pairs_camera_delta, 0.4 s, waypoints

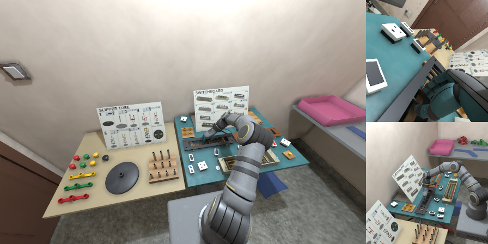R 164 134 829, -1 72 70, -98 12 -13, 22, tips 13 22 105, 18 57 105, 3 57 105. Base. Head -10 44. Camera 694, 0 -72 -69

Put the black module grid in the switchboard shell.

position x=+0 y=-18 z=-17 grip=-16 thumb thumb_x=+2 thumb_y=+27 thumb_z=-10 index index_x=-1 index_y=-18 index_z=-6 middle middle_x=+0 middle_y=-11 middle_z=-4 | base forward=+0 left=+0 turn_left=+0.0
